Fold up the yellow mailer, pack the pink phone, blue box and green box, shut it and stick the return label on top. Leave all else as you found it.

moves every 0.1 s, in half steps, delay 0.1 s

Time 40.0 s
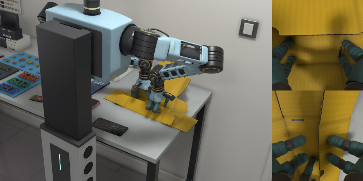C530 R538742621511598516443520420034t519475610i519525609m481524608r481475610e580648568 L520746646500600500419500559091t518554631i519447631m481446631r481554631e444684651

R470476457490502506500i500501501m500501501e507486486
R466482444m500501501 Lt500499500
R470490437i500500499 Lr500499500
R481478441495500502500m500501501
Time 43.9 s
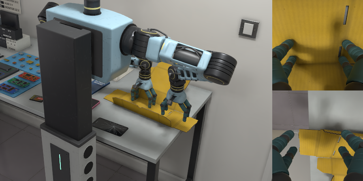C530 R555728588505599509414500552086t519449631i519551631m481551631r481449631e576636522 L520745646500600500419500559089t518553631i519448631m481447631r481552631e444684651

R500562496 Lr500501500
R503548504501500498500 Lt500498500
R521522525508500493500 Li500503501
R539500546515500488500
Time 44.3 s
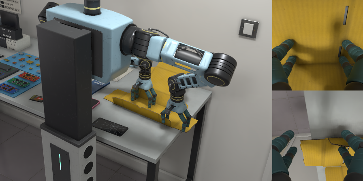C530 R556738587506599509417500556086t519449631i519551631m481551631r481449631e578638527 L520746646500600500419500559089t519553631i519448631m481447631r481553631e444684651

R542488570520500488500
R527488582517500489500 Li500502501
R499494588506500497500
R474500584494500503500
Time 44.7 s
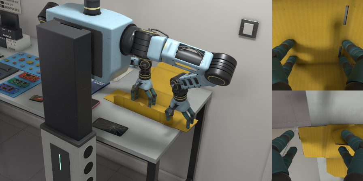C530 R562737598512597519417500556085t519449631i519550631m481551631r481449631e580640532 L520746646500600500419500559089t519553631i519448631m481447631r481553631e444684651

R451510572483500511500e518522611
R436520557476500517500
R429526537473502517500i500512499m500494501 Lm500499499
R435528520475502514500i500511499 Li500500501r500499500
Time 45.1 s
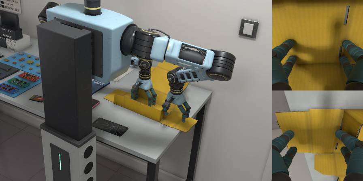C530 R554739609506599510417500556081t519449631i519546632m481553631r481449631e582644550 L520746646500600500419500559088t519553631i519448631m481447631r481554631e444684651

R446524503483500511500i500508499m500498501 Lm500499499
R457520496
R474512493498500504500
R490506497 Lm500501501
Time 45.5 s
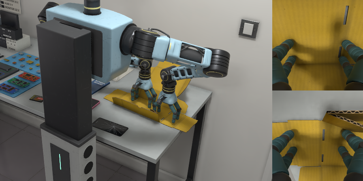C530 R546743610500600500417500556089t519449631i519554631m481551632r481449631e582647557 L520746646500600500419500559088t519552631i519448632m481446630r481553631e444684651

R520500504i500501499 Lt500499501
R548496507i500500499m500500499 Li500500501
R568496500i500499500 Li500499500
R574496484i500498500
